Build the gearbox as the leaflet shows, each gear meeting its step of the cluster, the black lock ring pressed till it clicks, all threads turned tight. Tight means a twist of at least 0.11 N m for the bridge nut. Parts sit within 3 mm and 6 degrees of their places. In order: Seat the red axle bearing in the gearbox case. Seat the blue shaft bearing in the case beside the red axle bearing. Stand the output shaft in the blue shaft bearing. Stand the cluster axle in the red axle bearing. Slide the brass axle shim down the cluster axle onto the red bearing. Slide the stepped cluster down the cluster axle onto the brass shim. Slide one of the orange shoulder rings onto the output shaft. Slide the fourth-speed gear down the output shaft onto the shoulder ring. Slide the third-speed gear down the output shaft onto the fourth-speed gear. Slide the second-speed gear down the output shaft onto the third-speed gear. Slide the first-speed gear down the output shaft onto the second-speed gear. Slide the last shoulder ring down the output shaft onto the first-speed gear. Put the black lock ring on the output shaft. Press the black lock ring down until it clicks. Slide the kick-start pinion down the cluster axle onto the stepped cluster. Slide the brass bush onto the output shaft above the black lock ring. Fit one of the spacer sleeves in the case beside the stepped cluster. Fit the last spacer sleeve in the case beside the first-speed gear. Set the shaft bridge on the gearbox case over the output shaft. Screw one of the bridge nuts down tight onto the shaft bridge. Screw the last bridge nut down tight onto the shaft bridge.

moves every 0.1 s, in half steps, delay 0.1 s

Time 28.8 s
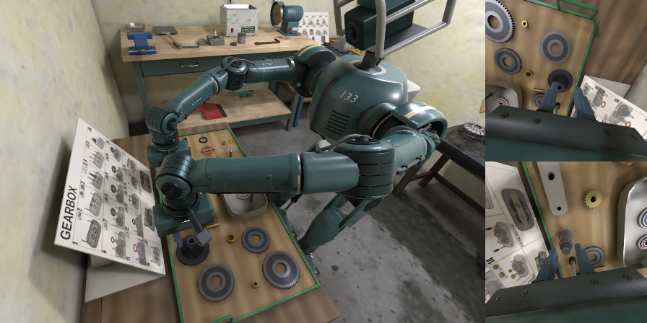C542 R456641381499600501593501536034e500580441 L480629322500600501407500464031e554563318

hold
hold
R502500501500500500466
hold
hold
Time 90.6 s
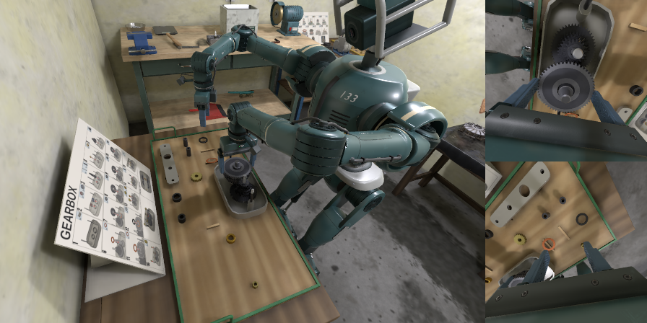C542 R475629448500600500507500600066e507573515 L508644399501600500407501464101e542568336

hold
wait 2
L500504500
L500510500
L500508500
hold
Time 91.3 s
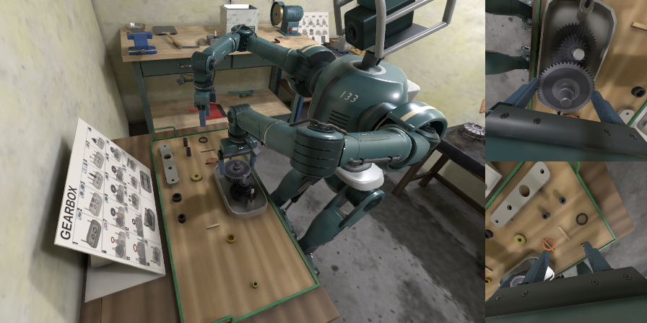C542 R475629448500600500507500600066e507573515 L508646399501600500407501464101e542569336

hold
L500500500502500501510
hold
L502500501500500500500
hold
L499488497
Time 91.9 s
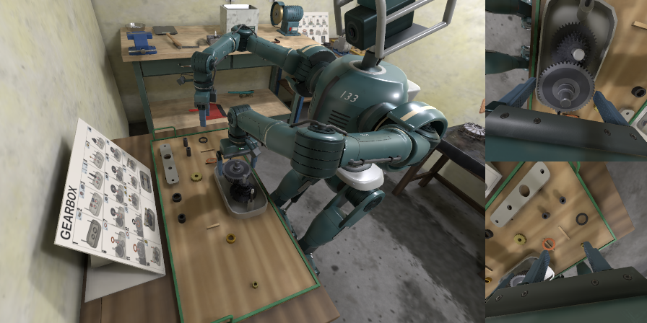C542 R475629448499600500507500600066e507573515 L508646399500600500407500464110e542569336

L500466491
R504508493500502500496 L500446469
R508520479500506500500 L500438437
R514540462500510500500 L500446411500500500460
R520558447500514500500 L502466398500500500460
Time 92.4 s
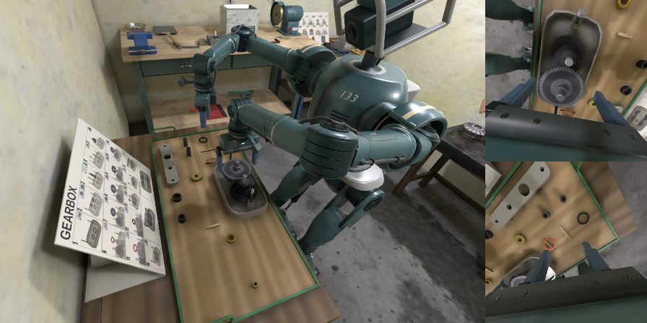C542 R476631446499600500509500600062e506573514 L508636392500600500407500464110e546564329

R522570437500516500500 L502480389500500500460e555492429
R522574437500516500500 L501490386498500499460e557496435
R520570447500514500500 L502492385498500499460e556502441
R514556467500510500500 L500494388500500500465e556508445
R508538484 L500492388500500500500
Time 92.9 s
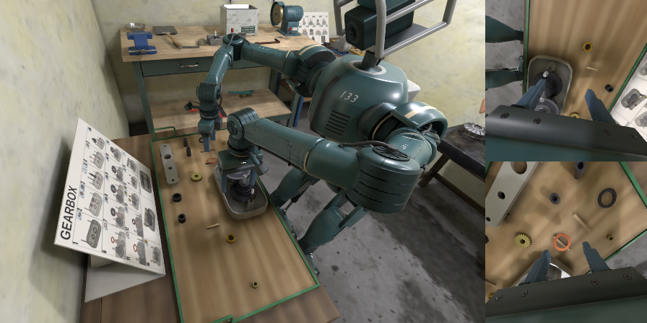C542 R482650431500600501523499597062e498580500 L509631361500600501407500464068e564563308

L502494385
L502494398
R500498500 L501496418
L500498451
L499498479
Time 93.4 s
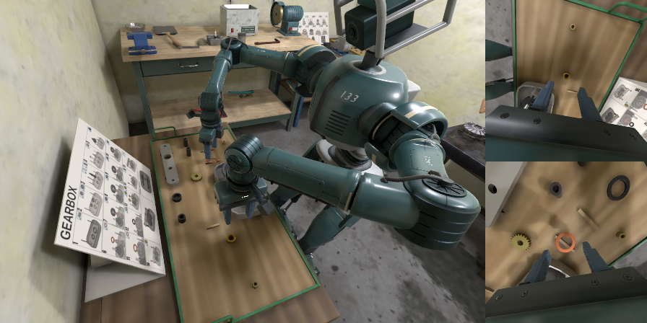C542 R482653429499600501524499597062e498581500 L509629337500600501407500464047e575566300

hold
hold
L500500500
R499512497
R500530496
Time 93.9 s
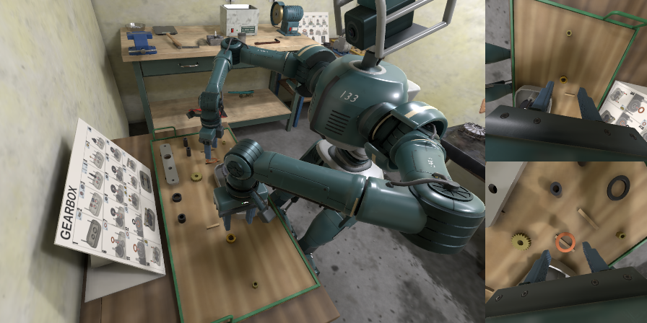C542 R482653429499600501524500597062e498581500 L509629334500600501407500464047e576566300

R500542496
R499540497
R499534497
R501530498
R502522496
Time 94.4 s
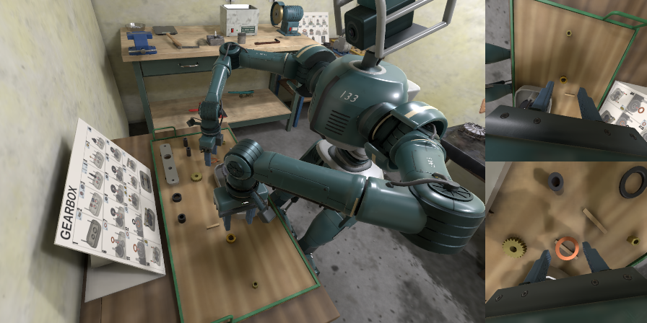C542 R482663428499600501524499597062e497586497 L509629334500600501407500464047e576566300

R499512493
R496502489
R496500489
R497500492
hold
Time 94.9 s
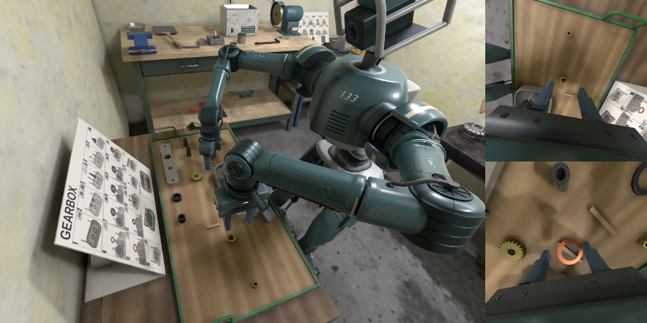C542 R482665427499600501524499597062e496587495 L509629334500600501407500464047e576566300

R500498500e499492497
R502496505
R503494508
R502494510
R501494507
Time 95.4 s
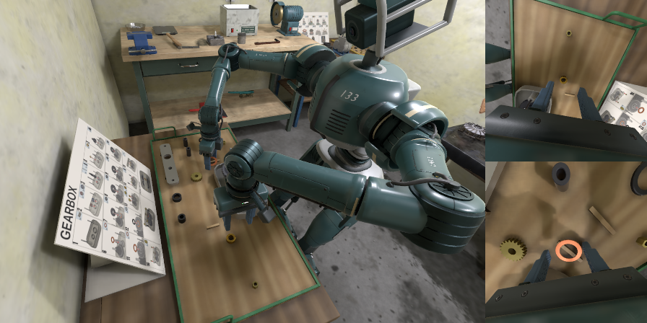C542 R482665427499600501524500597062e496585495 L509629334500600501407500464047e575566300

hold
hold
hold
hold
R500500500500500500460
